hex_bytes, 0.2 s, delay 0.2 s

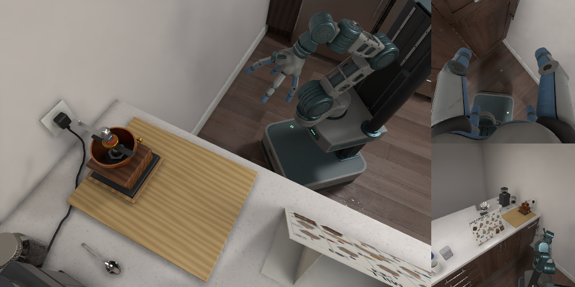R 203 778 705, -46 88 -7, 31 24 92, 160, tips 0 -93 158, 94 0 158, 0 93 158, -94 0 158. Base. Camera 1699, 0 87 50, 100 -1 0

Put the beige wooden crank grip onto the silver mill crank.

7AB82F8B7800800800000800800800800800800800800800800800800800800800
